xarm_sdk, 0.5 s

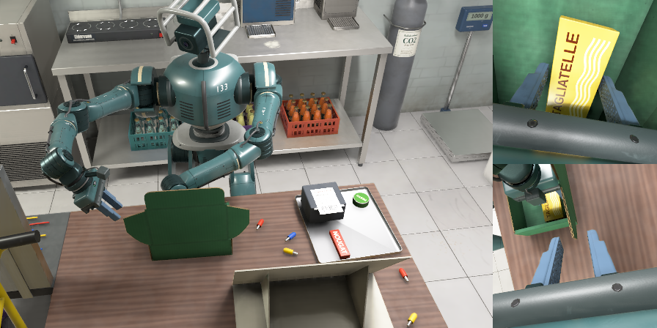R 594 -239 236, -2 52 -85, 100 2 -1, 32. L 518 -87 25, 5 1 -100, 100 2 5, 63. Base. Camera 1486 67 1132, -77 4 -64, 6 100 0
right.set_servo_cartesian([593.6, -238.8, 236.1, -179.4, -31.5, 91.0])
right.set_gripper_position(244)
left.set_servo_cartesian([518.2, -86.8, 25.4, 177.0, -0.3, 91.4])
left.set_gripper_position(490)
base.move(0.0, 0.0, 0.0)

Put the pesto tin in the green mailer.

right.set_servo_cartesian([593.6, -238.8, 236.0, -179.4, -31.5, 91.0])
left.set_servo_cartesian([518.4, -86.5, 66.1, 176.9, -0.2, 91.4])
base.move(-0.2, 0.0, 0.0)
